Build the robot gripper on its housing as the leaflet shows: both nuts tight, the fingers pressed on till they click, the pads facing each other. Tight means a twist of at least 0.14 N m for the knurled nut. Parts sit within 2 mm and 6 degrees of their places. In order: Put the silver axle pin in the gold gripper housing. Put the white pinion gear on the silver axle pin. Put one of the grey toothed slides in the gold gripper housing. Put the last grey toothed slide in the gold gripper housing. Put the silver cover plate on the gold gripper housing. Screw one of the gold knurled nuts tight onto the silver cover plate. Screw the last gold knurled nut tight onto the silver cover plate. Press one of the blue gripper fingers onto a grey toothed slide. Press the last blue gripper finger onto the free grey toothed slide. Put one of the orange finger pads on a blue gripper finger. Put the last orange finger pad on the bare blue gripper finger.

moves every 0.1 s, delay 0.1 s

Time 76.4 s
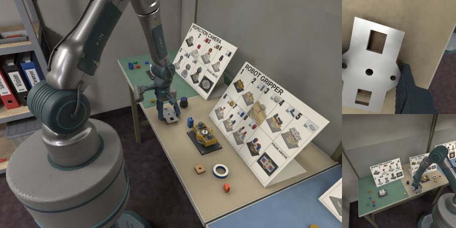C539 R485671457495600497408494462072e466518432

R499492498
R500495499
hold
R500498499
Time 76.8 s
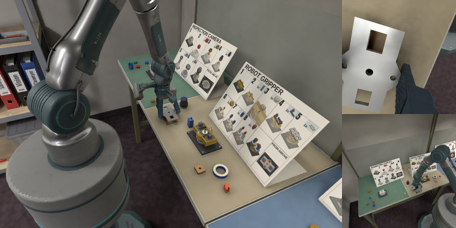C539 R485668457495600497408494462072e465516431

hold
hold
hold
R500489499501500499500
R501479498
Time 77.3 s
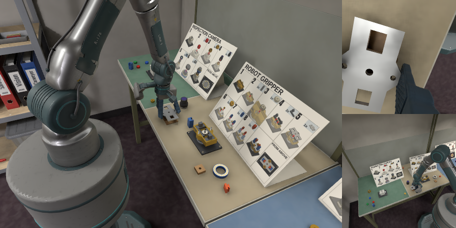C539 R485668457495600497408494462072e465516430

R505469494503500498500
R512465488504500497500
R522467477503500497500
R532474467501500498500
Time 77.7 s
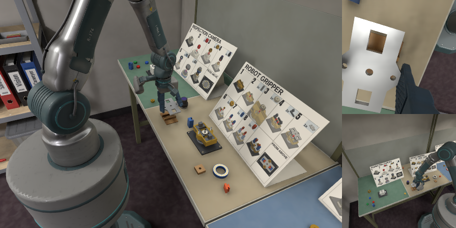C539 R490654453499600503408500461072e460506418

R541484458499499499500
R546491453497497500500
R547497451497497500500
R546501452497499500500
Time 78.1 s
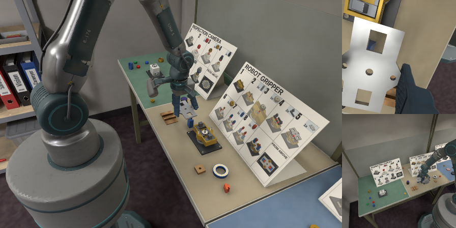C539 R506650437498600502409498459072e465504409

R539506458497501500500
R532510466497503500500
R520513479498503501500
R510514489
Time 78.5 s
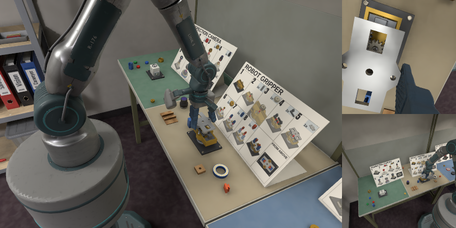C539 R521653421496600499408496461072e475508401

R503509496
R500503499
hold
hold
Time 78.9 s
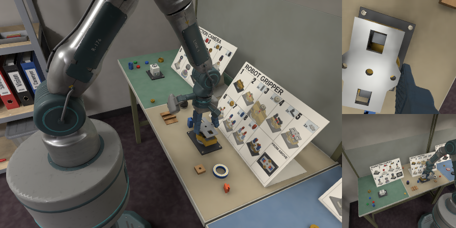C539 R523656419496600498408495461072e479511401

hold
hold
hold
R498499501
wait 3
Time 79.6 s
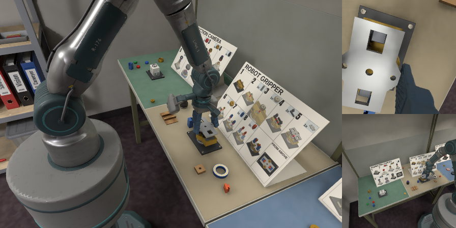C539 R522657420496600498408495461072e479511401

R500501499
R500503499499501500500
R499503499
R499502500
R499503499
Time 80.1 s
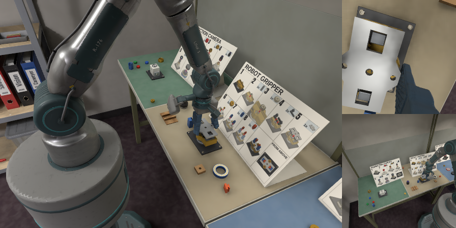C539 R522658420495600498408495462072e480512402

R499505499
R499507500
R499507500
R500505500
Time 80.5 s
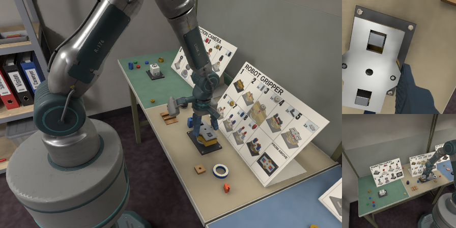C539 R522661420495600497408495462072e483514403

R500504500
R499502500
hold
hold
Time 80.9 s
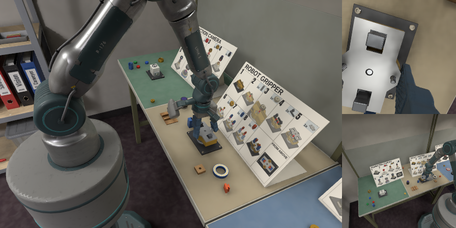C539 R522663420496600498408495462072e483515403

R499500499500500500514
R499500499500500500510
hold
hold
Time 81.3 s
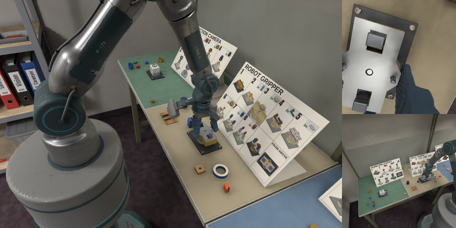C539 R522663420495600498408495462075e483515403

hold
hold
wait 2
R498489500
R497479500500500500460
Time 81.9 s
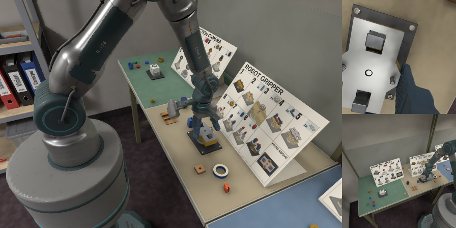C539 R522662420495600497408495462082e483514403

R496472502501499498460
R494472507502497496460
R487477519505493491460
R479483533507489486500
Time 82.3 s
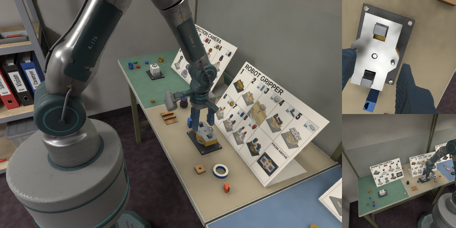C539 R521652422500600500409500459044e476508401

R470488546511485480500
R466492554513481478500
R462495557513479481500
R460497559511478485500
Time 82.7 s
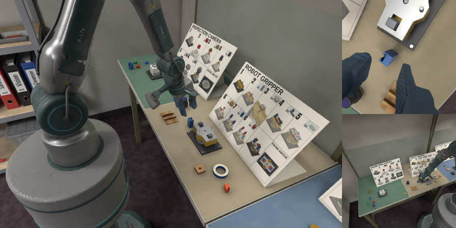C539 R509648441525595518425531442038e461501404

R455498562507478491500
R453499561501477498500
R454501557494478504500
R455505554486479509500
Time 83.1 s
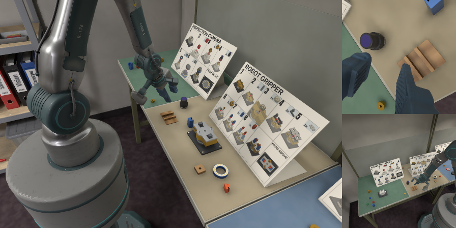C539 R492648465526591532450541424038e452501415

R456513550479481512500
R457520546475483512500
R466528533476487512500
R478532520480491511500
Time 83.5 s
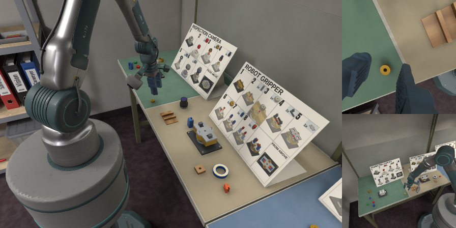C539 R475654485506600506468507405038e448509431

R489530508486495508500
R495523502492498504500
R498511499497500502500
R499503499
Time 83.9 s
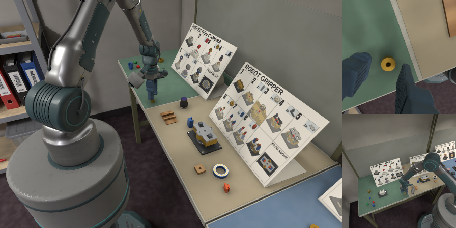C539 R471666489497599486475486404038e451523447

hold
R500499499500500500500
hold
hold
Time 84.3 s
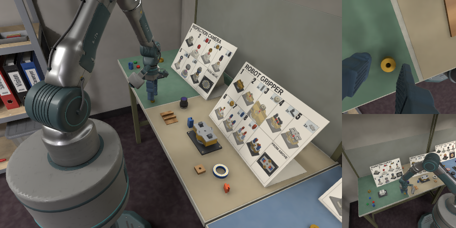C539 R471666489496599486474486404038e451524448

hold
hold
R499498498
R499498497
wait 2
R500499499
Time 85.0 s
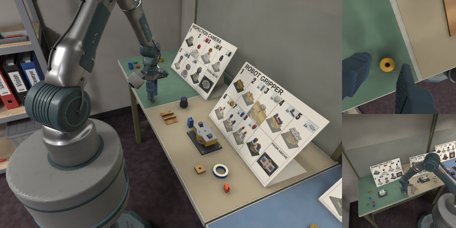C539 R471666489496599486474486404038e451524447

hold
R500502499
R501507499
R501511499
R501511500
R500509500
